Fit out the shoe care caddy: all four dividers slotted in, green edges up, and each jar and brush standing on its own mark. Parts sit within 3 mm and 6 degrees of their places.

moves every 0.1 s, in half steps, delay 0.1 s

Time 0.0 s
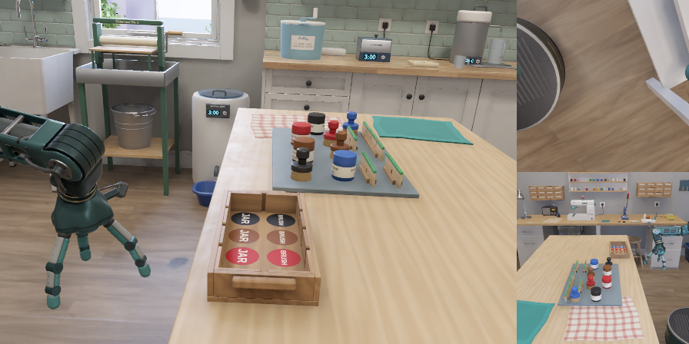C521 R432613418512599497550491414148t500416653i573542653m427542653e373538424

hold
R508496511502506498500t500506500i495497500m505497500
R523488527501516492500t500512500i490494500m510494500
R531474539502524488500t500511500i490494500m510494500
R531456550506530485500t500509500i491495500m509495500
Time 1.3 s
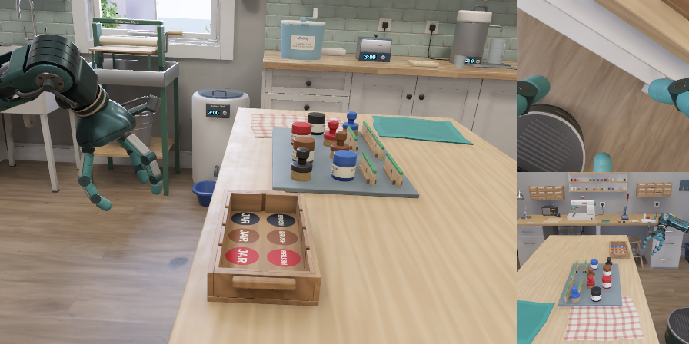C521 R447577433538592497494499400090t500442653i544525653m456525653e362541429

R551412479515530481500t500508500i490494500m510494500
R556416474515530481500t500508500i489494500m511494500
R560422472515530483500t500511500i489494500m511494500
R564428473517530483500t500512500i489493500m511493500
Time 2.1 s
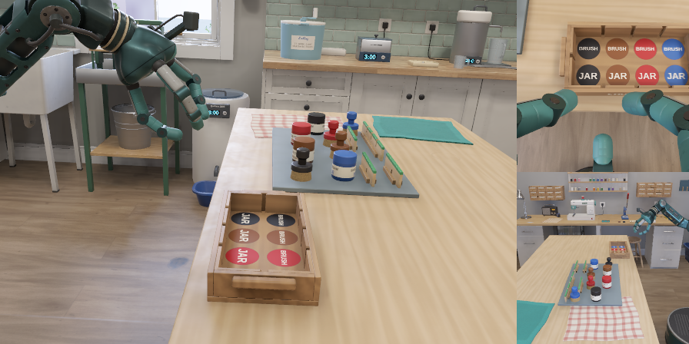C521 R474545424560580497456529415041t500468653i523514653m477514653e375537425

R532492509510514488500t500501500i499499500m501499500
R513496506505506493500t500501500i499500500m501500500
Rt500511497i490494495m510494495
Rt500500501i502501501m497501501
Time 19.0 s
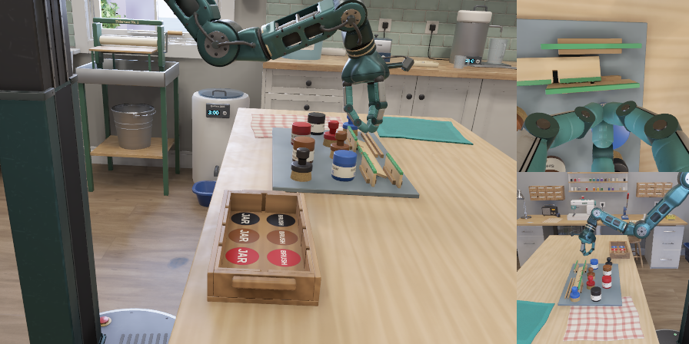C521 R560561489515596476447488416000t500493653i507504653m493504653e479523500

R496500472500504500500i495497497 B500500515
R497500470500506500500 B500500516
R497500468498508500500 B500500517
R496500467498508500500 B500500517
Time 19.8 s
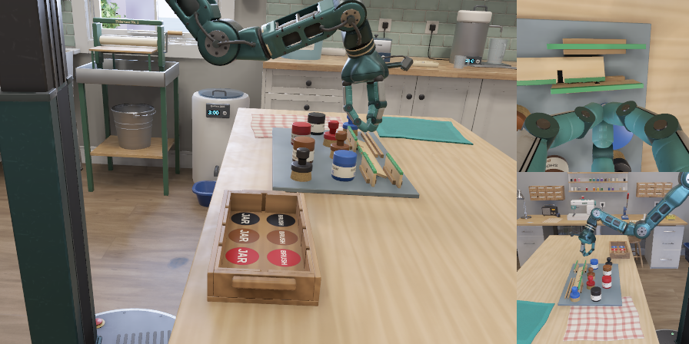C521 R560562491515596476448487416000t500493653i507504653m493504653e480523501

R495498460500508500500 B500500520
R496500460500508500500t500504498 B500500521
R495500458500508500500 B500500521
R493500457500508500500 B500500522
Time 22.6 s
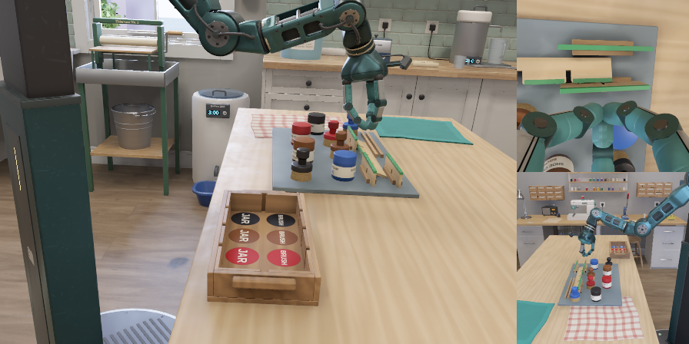C521 R560561493516596477449488415000t500492652i507504653m493504652e480518507

R493500448498510499500 B500500525
R494500448498508499500 B500500525
R494500447500510500500 B500500525
R494500448500510500500 B500500524
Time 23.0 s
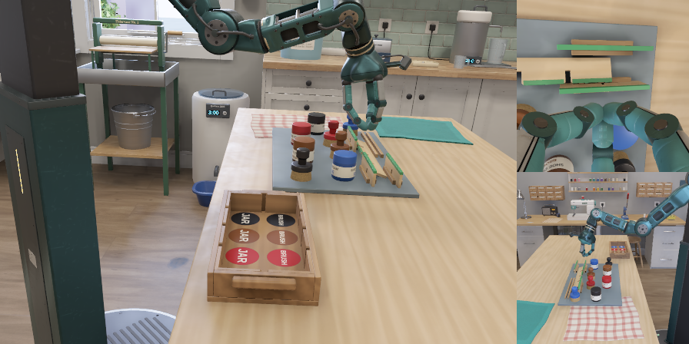C521 R560562493516596477449488415000t500492652i507504653m493504652e479518507

R493500449499510501500 B500500524
R494498449499510501500 B500500524
R495498449500510500500 B500500523
R495500450500510500500 B500500523
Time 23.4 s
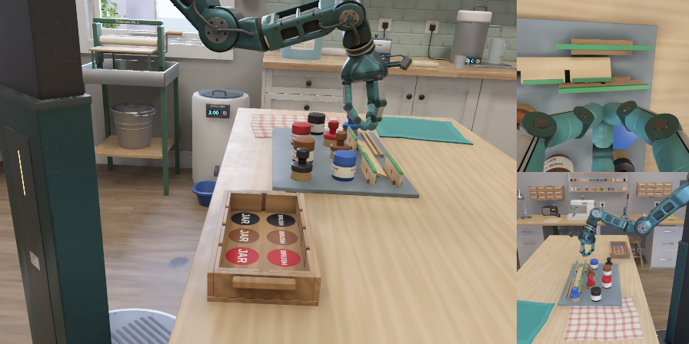C521 R560561493515596476449487415000t500492652i507504653m493504652e479516508

R494500452500510500500 B500500522
R493500453500508500500 B500500522
R494500453500508500500 B500500522
R495500453499508498500 B500500522
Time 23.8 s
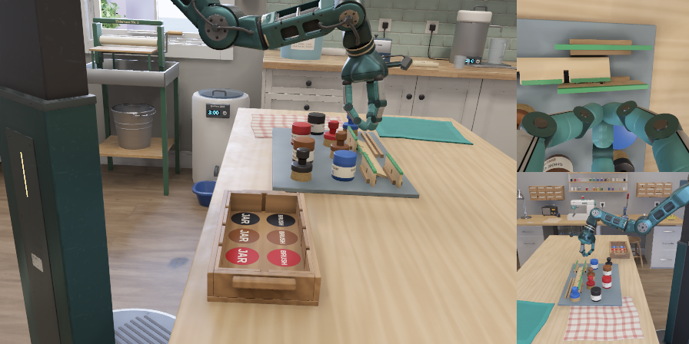C521 R560562492515596477449488415000t500492652i507504653m493504652e479515508

R495498455499508498500 B500500521
R493500455500510500500 B500500520
R494500455500510500500 B500500519
R494500457500508500500 B500500519
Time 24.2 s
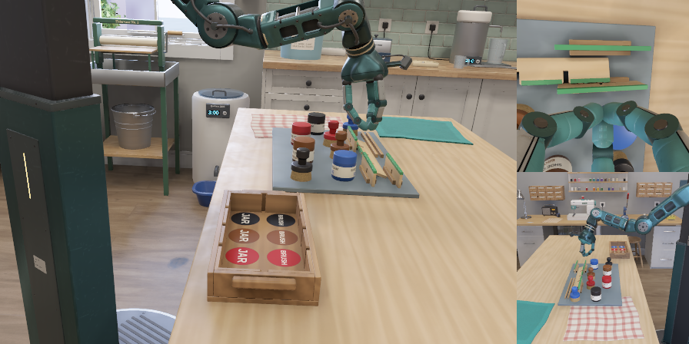C521 R560561492516596476448488415000t500492652i507504653m493504652e479514508

R496500459500506500500 B500500519
R495500460500508500500 B500500518
R495500463500508500500 B500500517
R495498463498508501500 B500500517
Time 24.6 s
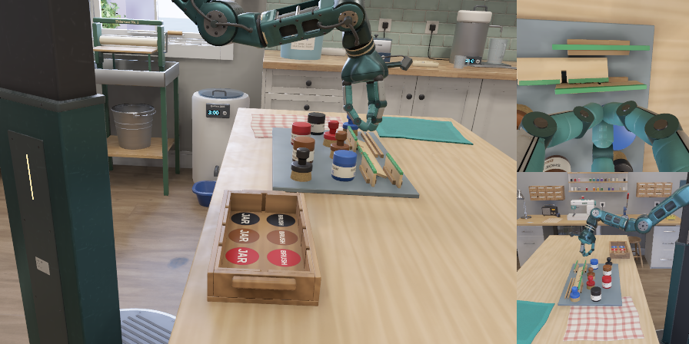C521 R560562492516596477448488415000t500492652i507504653m493504652e479513508

R496498463498506501500 B500500517
R496500465500506500500 B500500516
R496500465500506500500 B500500515
R496500465500506500500 B500500514
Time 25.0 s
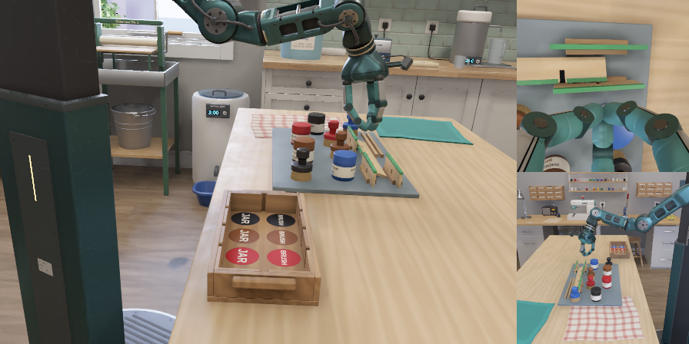C521 R560561491515596476448487415000t500492652i507504653m493504652e479512508

R495500466500506500500 B500500513
R495500471500506500500 B500500513
R497498472500506500500 B500500512
R498498474500506500500 B500500511
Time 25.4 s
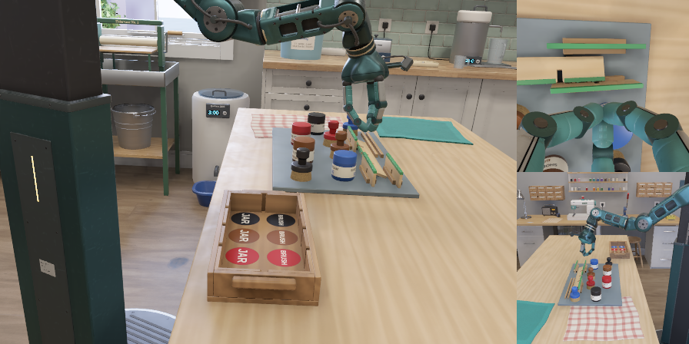C521 R560562490515596476448487416000t500492652i507504653m493504652e479511508

R496500475 B500500510
R497500475500504500500 B500500510
R496500478500504500500 B500500509
R498500481500504500500 B500500508
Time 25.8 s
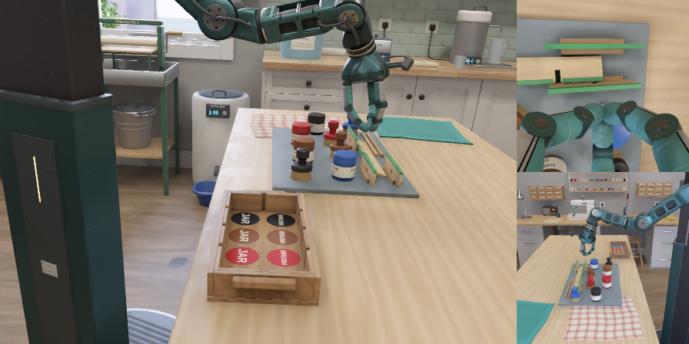C521 R560561490515596476447487416000t500492652i507504653m493504652e479510507

R496500482500504500500 B500500508
R499500483499504498500 B500500507
R498500486 B500500506
R498500486500502500500 B500500505
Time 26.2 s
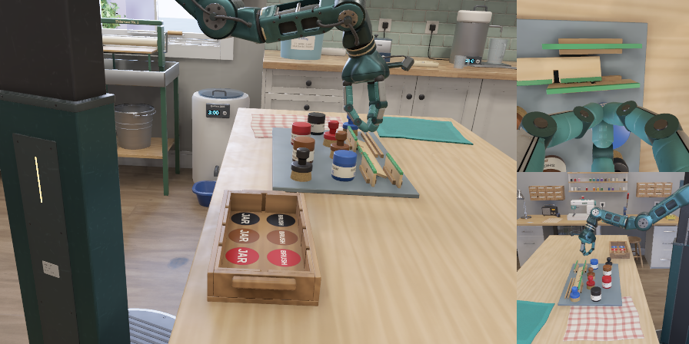C521 R560561489515596476447488416000t500492652i507504653m493504652e479510507

R498500486500504500500 B500500504
R499500487 B500500503
R499500492 B500500502
R499498494 B500500502
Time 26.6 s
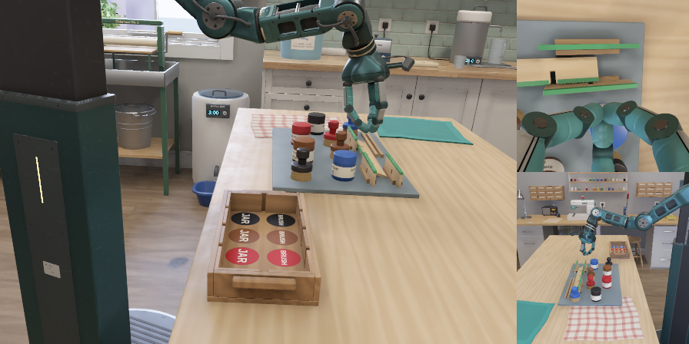C521 R560562488515596476446488417000t500492652i507504653m493504652e478510507

R498500494500502500500
R496500486 B501500500
R494500481500502500500 B503500500
R494498481 B506500500
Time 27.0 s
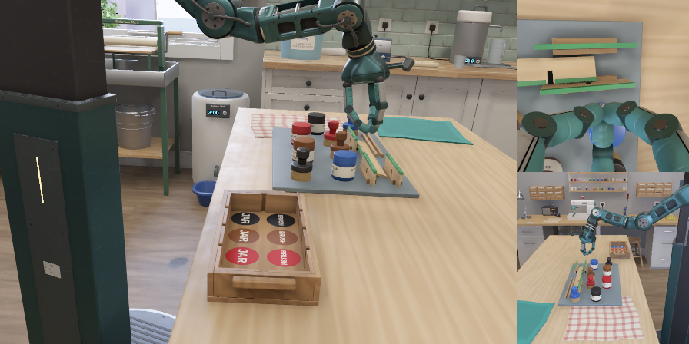C521 R559562487515596476446488417000t500492652i507504653m493504652e478510506

R493500483 B509500500
R492500482 B511500499
R491500478 B513500499
R489500474 B514500500
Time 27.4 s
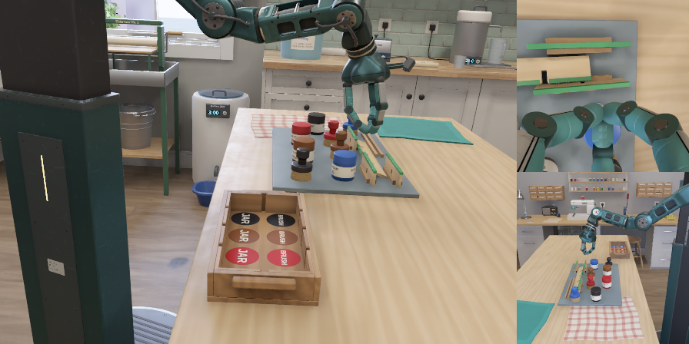C521 R559561485515596476445488417000t500492652i507504653m493504652e479510507

R488500472 B515500500
R489500474 B515500500
R490500476 B514500500
R491500478 B512500500
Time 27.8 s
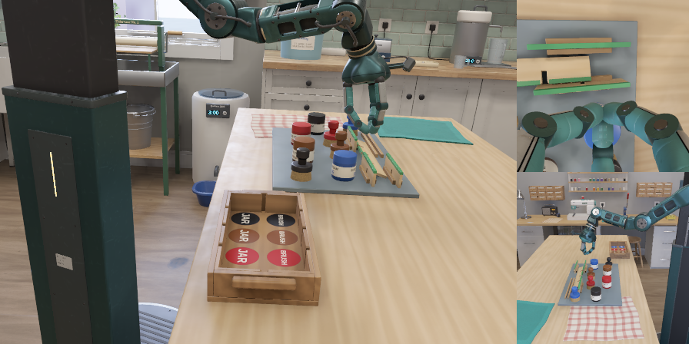C521 R559561486515596476445488417000t500492652i507504653m493504652e480510510

R489500481 B510500500
R494500485 B507500500
R496500491 B505500500
R498498494
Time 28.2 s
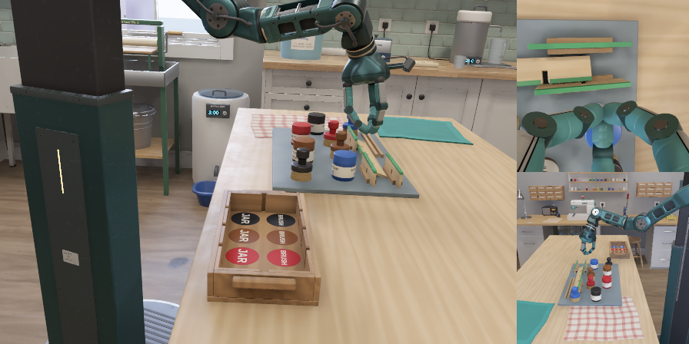C521 R559562486515596476445488417000t500492652i507504653m493504652e481510512

hold
hold
R501498502500502500500
R503496512504512500500t500498500i500500499m500500499
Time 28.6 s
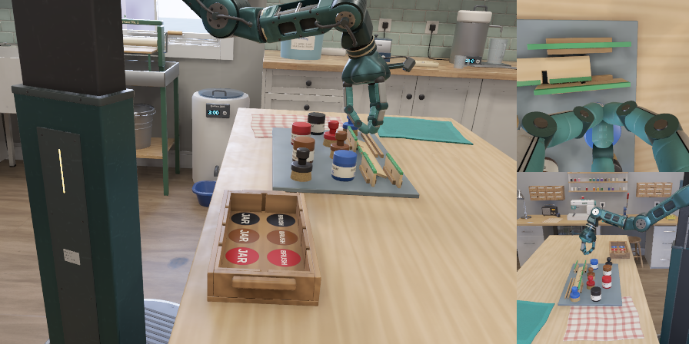C521 R559561486515596476445488417000t500492652i507504653m493504652e481510512

R504494524511524500500t500479502i518510502m484509502
R505496533513532499500t500466501i530517501m468518501
R507498536513536499500t500466500i536521500m466520500
R507500536512536502500t500474498i526515498
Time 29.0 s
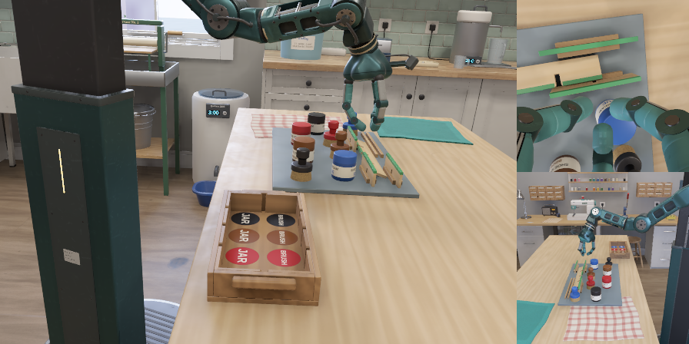C521 R560561490512597480433493426031t500474654i520511654m481511654e481511514

R507502536512538502500i514508498
R507504536512538502500t500494499
R505506537512538503500
R505510537511538504500i500500499
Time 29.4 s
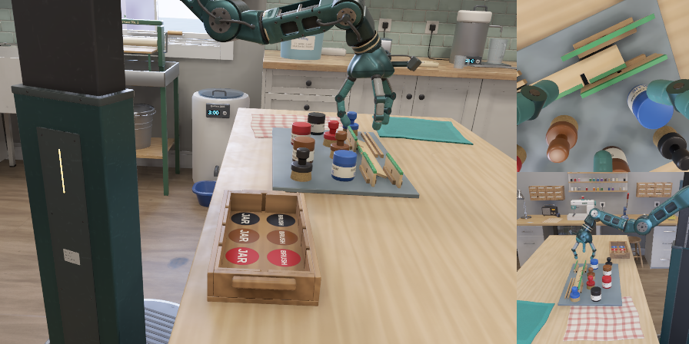C521 R561561498506599486415497447085t500449652i544526653m457525653e481512519

R505512537509538505500i499500500
R505514537509538505500
R505516537509538505500t500501500
R505522537509538505500
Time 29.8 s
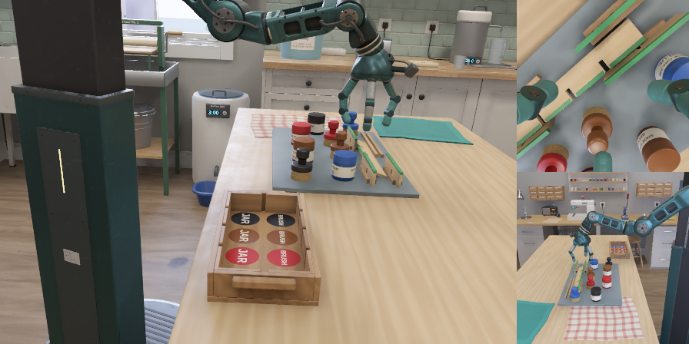C521 R562564506499600493404497473085t500449652i544526652m457525652e482513523

R504530535507536506500
R504536529504530505500
R502538521503522503500
R502526510
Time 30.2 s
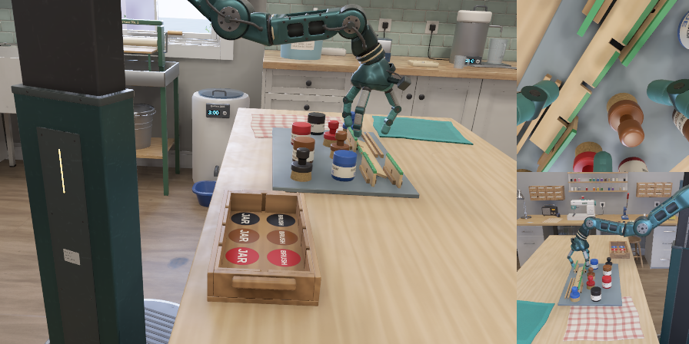C521 R563570514494600499400494499085t500449652i544525653m456525652e484512527

hold
R499500498500500500500
hold
R500502500t500502500i498499500m501499500
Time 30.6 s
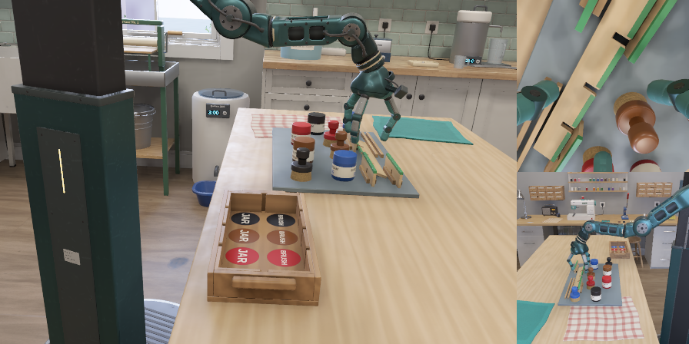C521 R563573515493600500400493503085t500449652i544525653m456525652e485511528

R501516502t500505500i494497500m506497500
R501532502t500501500i498499500m501499500
R500540500
R500538500
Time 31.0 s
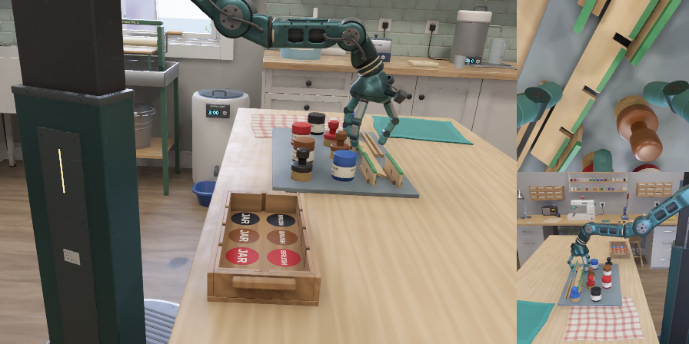C521 R563577515493600500400493503078t500453652i541524653m460523652e485511528

R500534500
R500528500
R500516500
hold
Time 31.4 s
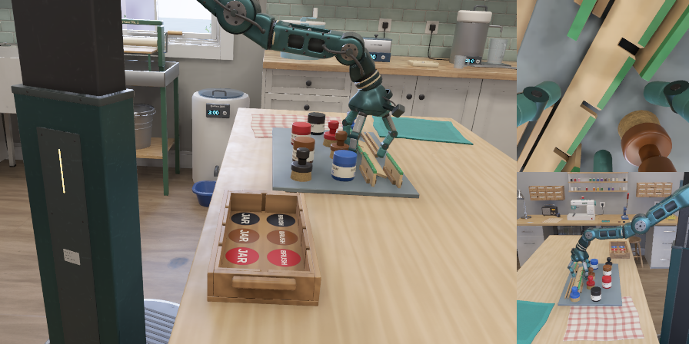C521 R563584515493600500400493503080t500451652i542524653m458524652e487508527

hold
hold
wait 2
R500502500
hold
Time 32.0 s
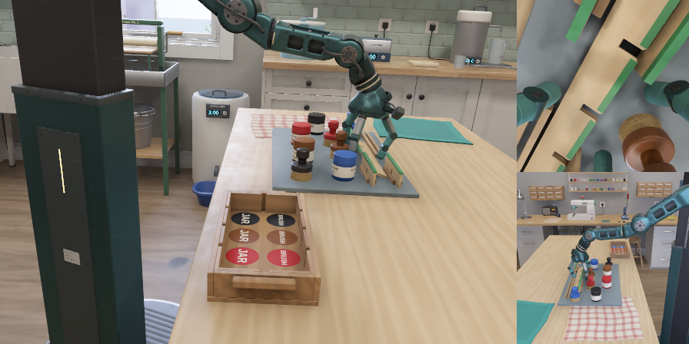C521 R563585515493600500400493503081t500451652i542524653m458524652e487508527

Rt500503500i497499500m502499500
Rt500505500i496497500m504498500
hold
Rt500505500i495497500m504498500
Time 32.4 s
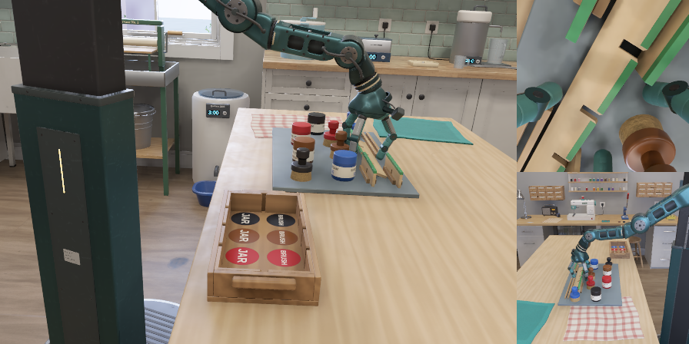C521 R563585515493600500400493503077t500453652i540523653m459523652e487508527

Rt500505500i495497500m504498500
Rt500505500m504498500
Rt500505500i495497500m504497500
Rt500505500i495497500m504497500
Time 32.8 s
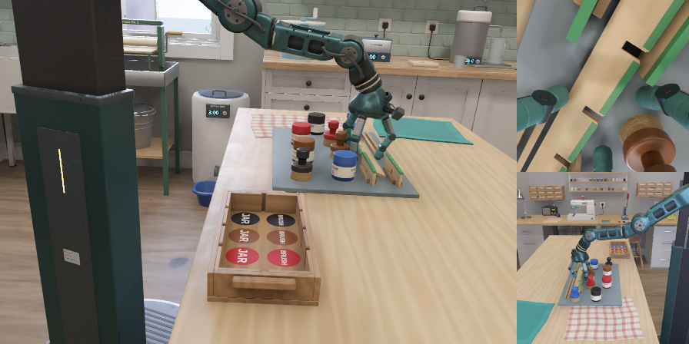C521 R563585515493600500400493503065t500459652i535520653m464521652e487508527

Rt500499500i495497500m504497500
R498500501t500499500i495497500m504497500
Ri495497500m504497500
Ri495497500m504497500
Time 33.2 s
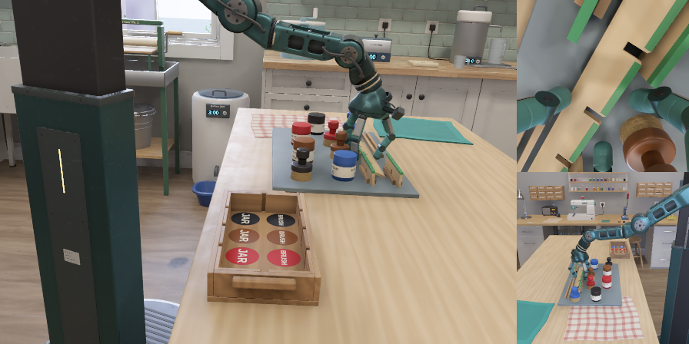C521 R563585515493600500400493503057t500460652i529517653m469518652e487508527

Ri495497500m504497500
Ri495497500m504497500
Ri495497500m504497500
Ri495497500m504497500
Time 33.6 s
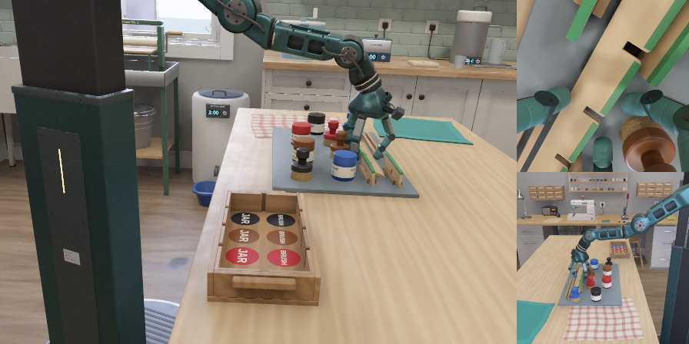C521 R563585515493600500400493503048t500460652i523513653m473515652e487508527

Ri495497500m504497500
Ri495497500m504497500
Ri495497500m504497500
Ri495497500m504497500
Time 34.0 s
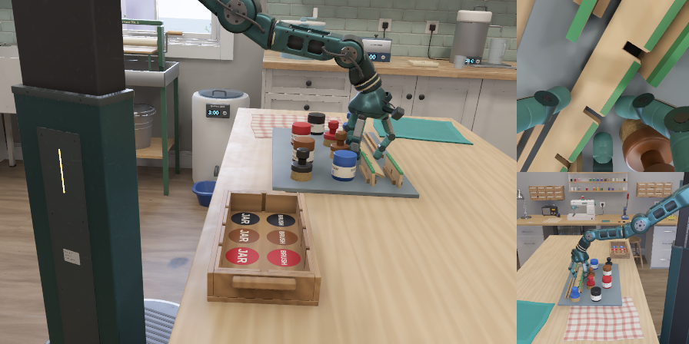C521 R563585515493600500400493503040t500460652i518510653m478513653e487508527

Ri495497500m504497500
Ri494497499m505497500
Ri494497499m505497500
R500502500i494497499m505497500
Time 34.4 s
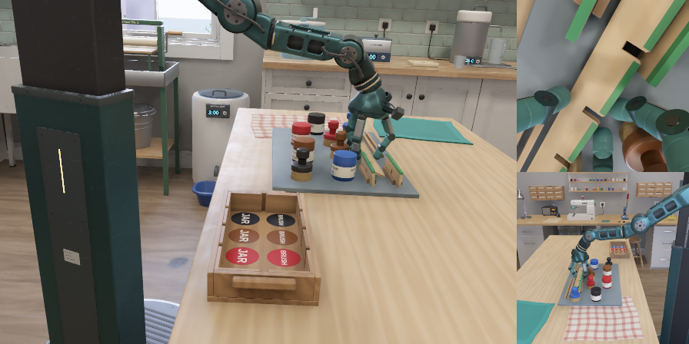C521 R563585515493600500400493503033t500460652i513507653m483510653e487508527

Ri495497500m505497500
R500502500i495497500m505497500
Rm505497500
R498502501m505497500
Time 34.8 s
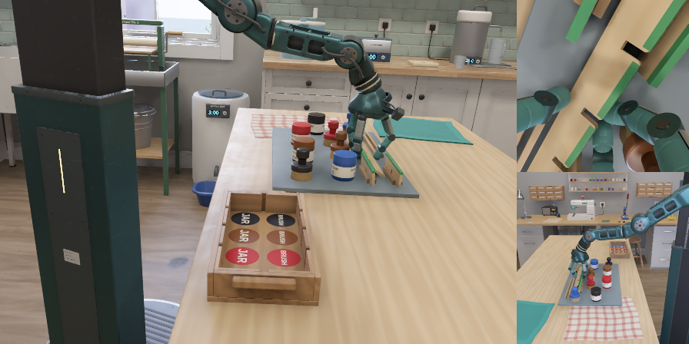C521 R563585515493600500400493503025t500460652i507504653m488507653e488508527

R498504501m505497499
Rt500502500i497498498m503498498
R498504501t500505499i492496495m507496495
Rt500506499i491495495m507496495
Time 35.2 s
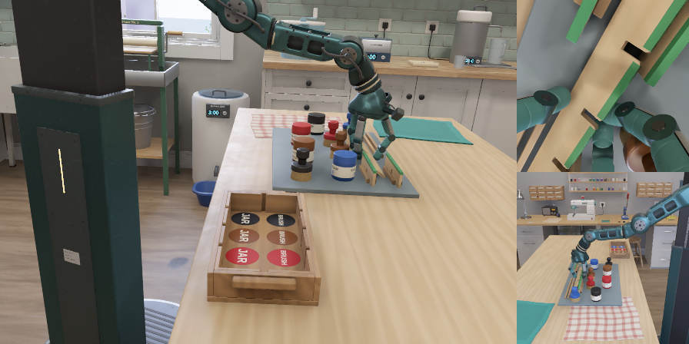C521 R563585515493600500400493503021t500460652i506503653m492505653e488508527

hold
Rt500504500m508496496
Ri492495496
hold
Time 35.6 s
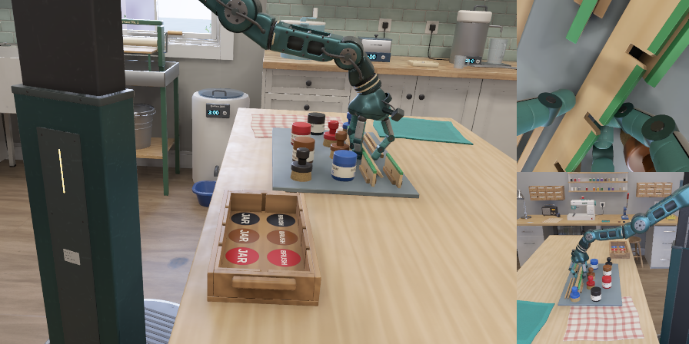C521 R563586515494600500400494503016t500465652i504502652m492504652e488508527

Rt500503499i491495495m509495495
hold
Ri491495495
hold
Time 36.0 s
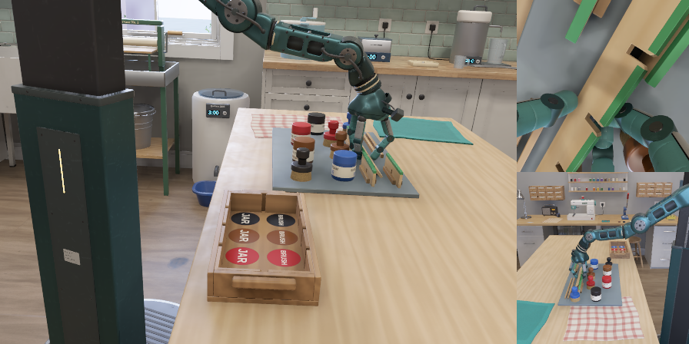C521 R563586515493600500400493503014t500467651i504502653m492505653e487508527

R500500500
R502500499
R504500500499500498500
R506498499
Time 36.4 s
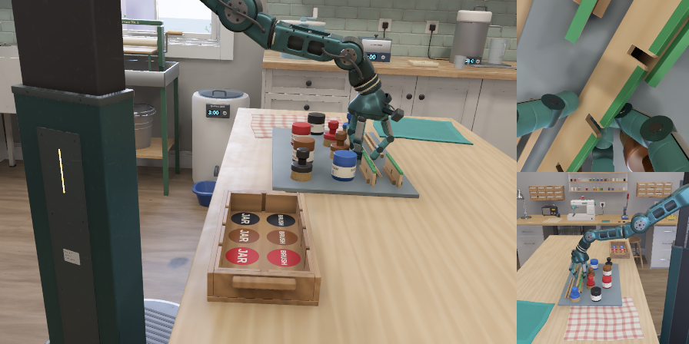C521 R563586515493600500400493503014t500468651i504502653m492505653e488507527

R506498499500500496500t500501500i501501495m503498495
R506498499t500502500i500500495m504498495
R506500499500502496500t500499502i509505500m495503500
Rt500504502
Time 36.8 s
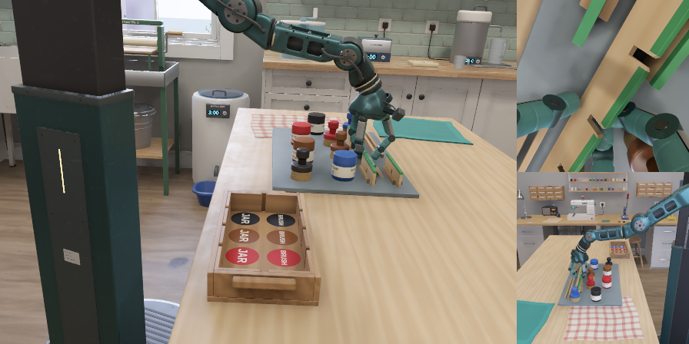C521 R565586515495600500400495503014t500469651i505503650m492504650e488508527

R503500501499500498500t500509501
Rt500512500
Rt500512500
Rt500503499i495497498m505497498
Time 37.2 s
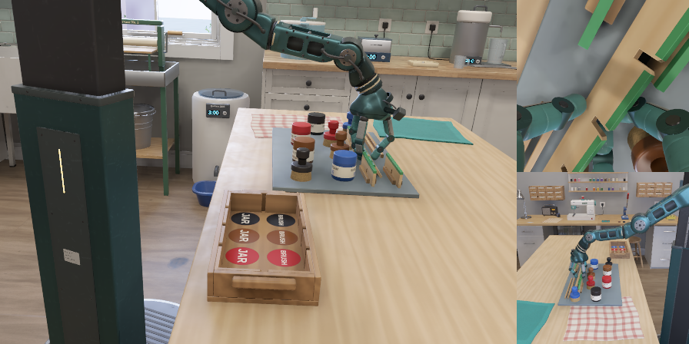C521 R565586515497600500400497504018t500477652i513507652m488507652e488508527

R502500499t500504497i491495496m509495496
R503498501501500497500t500504497i491495495m509495495
R504498500500500496500i493496496m507496496
R504500498500500496500t500505498i490494496m510494496
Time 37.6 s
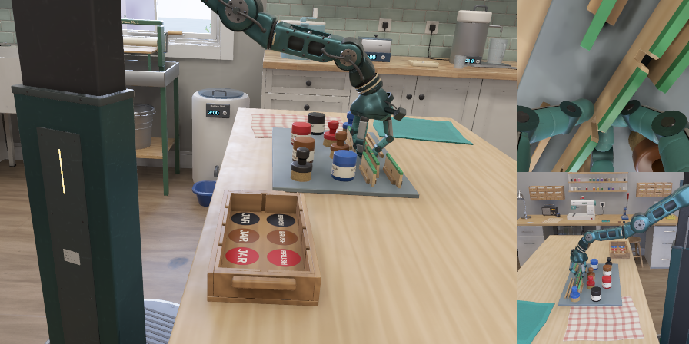C521 R566586515498600500400498504006t500483650i507504650m493504650e488508527

R504498500498500496500i489494495m510494495
R504498500498500496500t500505497i489493494m511494494
R504500500500500496500t500506497i488493493m512493493
R504500500t500504499i490494495m510494495
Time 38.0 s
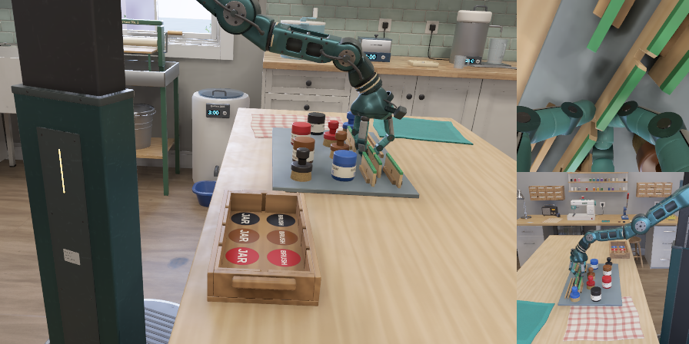C521 R567585515501600499400501504003t500484650i506503650m494503650e487509528

Rt500503499i492495496m508495496
R502498499t500502499i493496496m507496496
Rm507496496
Rt500507497i488493492m512493492
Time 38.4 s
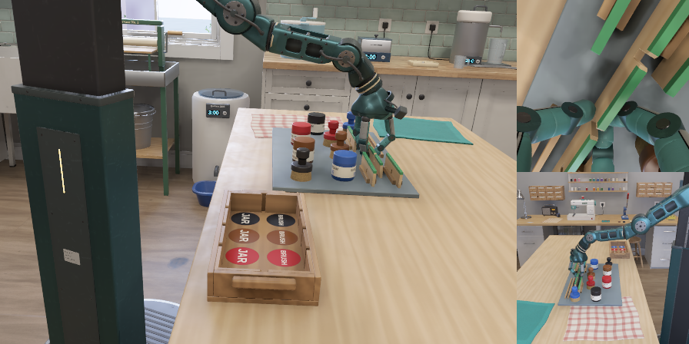C521 R568586515502600500400502504003t500484651i506503651m494503651e487509528

Rt500509496i485492490m514492490
hold
Rm514492491
hold
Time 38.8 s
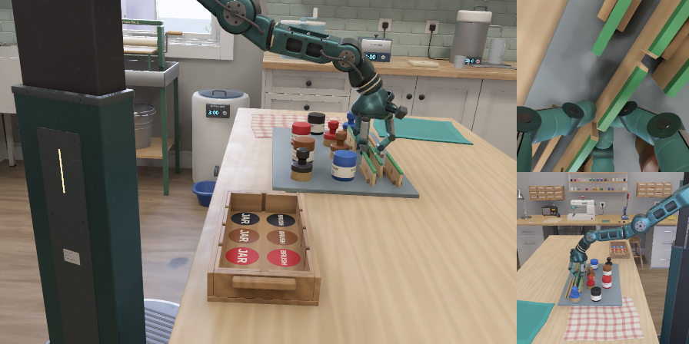C521 R568585515502600500400502504002t500485650i506503651m494503651e487509527

hold
R500482500t500509495i484491489m516491489
R498462501t500510495i482490488m517490488
R498450501499500498500t500511495m518490488
R496448502499498498500
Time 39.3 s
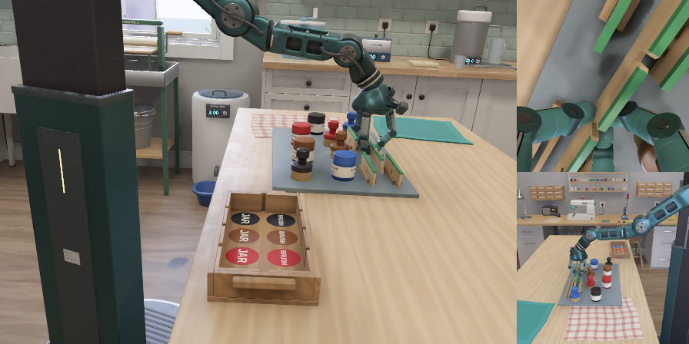C521 R568582515502600500400502504002t500485650i506503651m494503651e485511528

R496446502501498497500
R491444499501498493500i482489487
R482446499500498485500m518489487
R470454500499496477500
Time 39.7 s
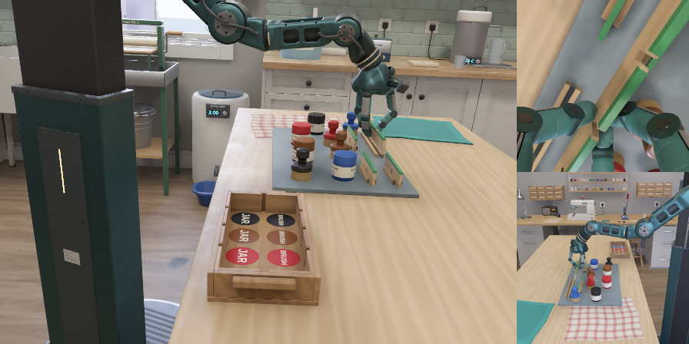C521 R567570515506600500400506503002t500485650i506503651m494503651e481515528

R466468502497494473500
R468482501497494473500
R481492502499496483500
R494498501
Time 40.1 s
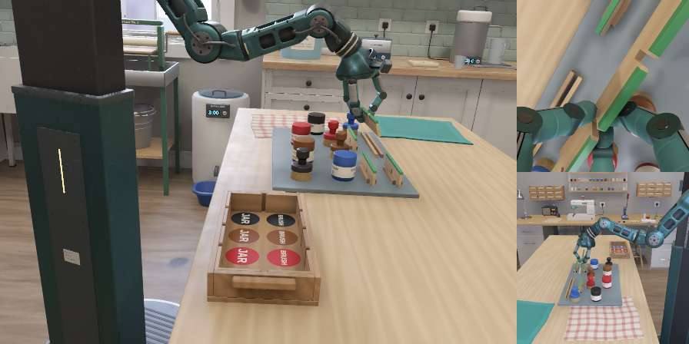C521 R561563515524597499403524499002t500485650i506503651m494503651e467527530

hold
hold
hold
hold
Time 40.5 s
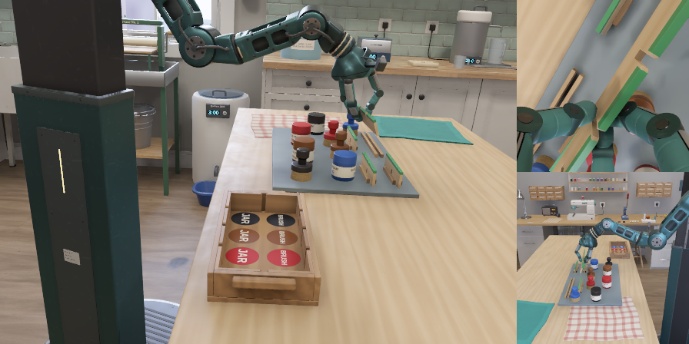C521 R560562515527596499404527498002t500485650i506503651m494503651e465528530

hold
hold
R500500500
hold
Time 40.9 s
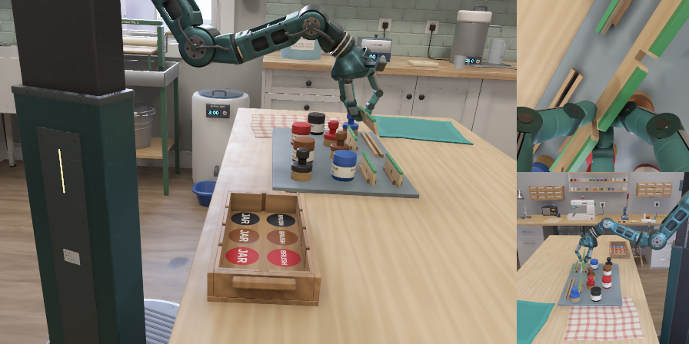C521 R560562515527596499404527498002t500485650i506503651m494503651e466528530

hold
B499500500
B490500500
B476500500
